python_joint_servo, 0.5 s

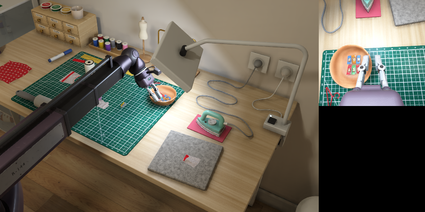R joints -47 134 134 -40 -91 -88, 649 457 62, 46 -46 -76, -71 -71 0, 13. Torso joints 461. Camera 407 -594 943, 18 74 -65, 97 -23 0
arm.servo_j([-0.820, 0.134, 0.134, -0.703, -1.594, -1.543])
arm.gripper.move(0.013)
torso.move(0.461)

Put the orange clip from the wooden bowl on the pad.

arm.servo_j([-0.860, 0.163, 0.163, -0.700, -1.618, -1.512])
